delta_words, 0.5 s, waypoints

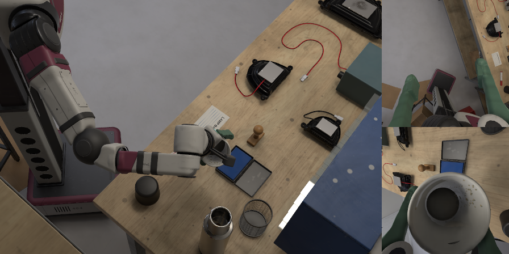R 113 1084 575, 36 86 36, -68 51 -52, 87. L -224 790 1249, 43 90 7, 68 -27 -68, 100. Camera 1301, 4 86 51, 100 -5 0

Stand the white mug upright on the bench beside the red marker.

R left 28 down 65 away 45 tipnear 26 ccw 20 tipright 4 close 9 L left 1 tipaway 0
